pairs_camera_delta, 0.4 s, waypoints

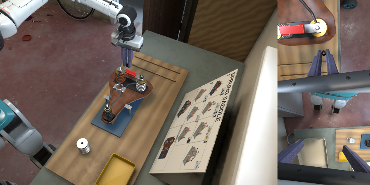R -395 143 479, -2 58 81, 61 -64 47, 128. L -53 -135 1038, -3 58 81, -92 -33 20, 14. Base. Camera 870, 2 -58 -81

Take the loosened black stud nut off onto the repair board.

R: position x=+0 y=+0 z=+0 | L: position x=-1 y=+37 z=+56 rotation rx=+0.1 ry=+2.7 rz=+2.7 grip=-14 | base forward=+0 left=+0 turn_left=+0.0
